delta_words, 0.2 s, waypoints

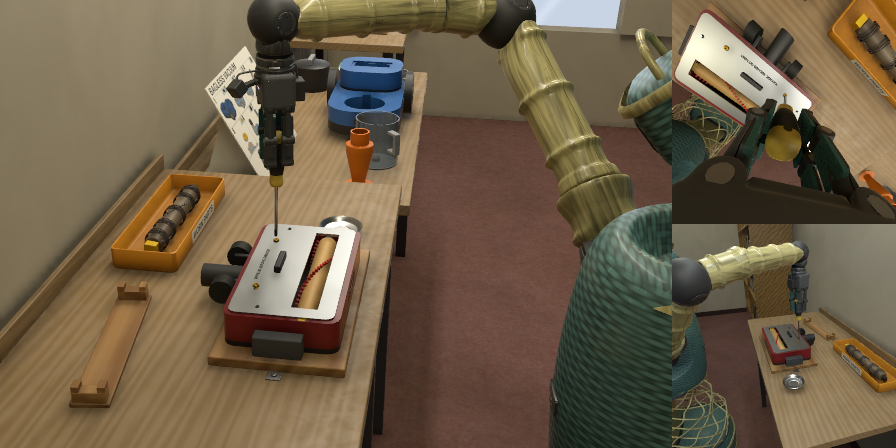R -95 532 1354, 0 100 0, -26 0 97, 31. Camera 744, 1 44 90, 100 -2 0

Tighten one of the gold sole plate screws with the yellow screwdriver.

R right 1 away 2 ccw 25 close 10
